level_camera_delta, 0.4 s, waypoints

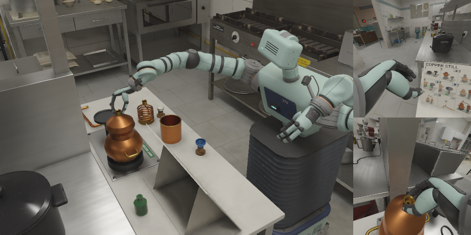R -262 663 1094, -15 83 -53, -96 -1 27, 20, tips 12 22 104, 18 53 105, 3 54 105. L 294 547 751, -58 76 28, 43 0 90, 27, tips 12 -20 104, 17 -59 105, 3 -60 105. Base. Camera 927, -2 54 84, 100 3 0

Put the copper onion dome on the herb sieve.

R501501501500500500499t500499500i500501500m500501500 L500500500t499500500m500500500 B500500500
